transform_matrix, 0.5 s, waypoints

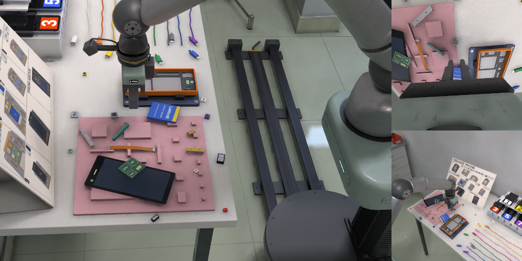R 623 -13 55, -1 -1 -100, 0 -100 1, 16. Camera 645 898 918, -13 -68 -72, -99 10 8
matrix: 1.000 0.003 -0.008 0.623 0.003 -1.000 -0.006 -0.013 -0.008 0.006 -1.000 0.055; gripper: 0.016

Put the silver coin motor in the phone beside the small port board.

matrix: 1.000 0.012 0.003 0.754 0.012 -1.000 -0.001 0.081 0.003 0.001 -1.000 0.038
